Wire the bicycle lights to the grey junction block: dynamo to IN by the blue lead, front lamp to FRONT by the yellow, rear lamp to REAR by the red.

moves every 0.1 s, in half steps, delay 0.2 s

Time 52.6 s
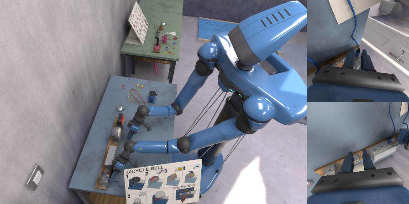C550 R482797418464589472488466407029e563782472 L462808351457564436491427433024e566761390

R527500527500504500500 L518470535502504500500
R548498545502506500500 L529456561506510500500
R560496565502510500500 L531452586514522499506
R558496583502514500500 L524456611522538495500
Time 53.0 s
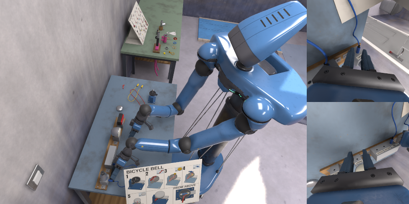C550 R486797423464589473486466407029e566784474 L464803356456565438489428432024e569764391

R547498596504518500500 L521462627526550491500
R532498604504522500500 L519466633527554489500
R514496609506524500500 L519468633529554484500
R498496610506526500500 L521466633529556480500
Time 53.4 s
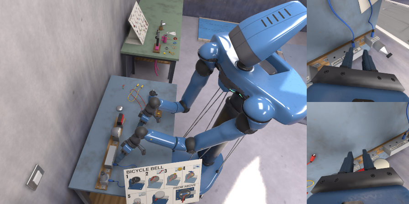C550 R499796445460589480473468409029e581789485 L471793385443577470460443428030e579773396

R477496603506526498500 L523464635525556479500
R455496593506524498500 L527464635523556477500
R436496572506522500500 L527464629521554475500
R424498546504518500500 L526466621519552475500
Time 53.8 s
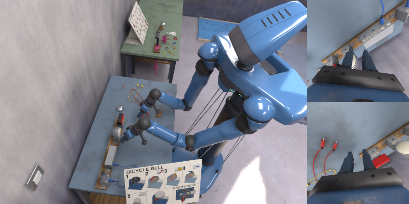C550 R496795465458590490458471414029e583789488 L475786411450586504429461441030e577771398

R433498524504512500500 L523470599515542479500
R454498510502506500500 L517480565509528483500
R474496503 L510488536503516490500
L505494514
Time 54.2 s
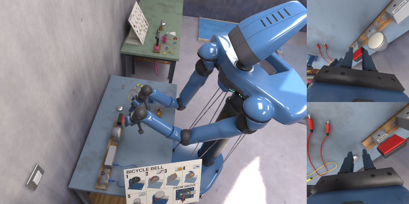C550 R482795474458591497449474418029e572787488 L481779435470591528408481465030e569763403

hold
hold
hold
hold
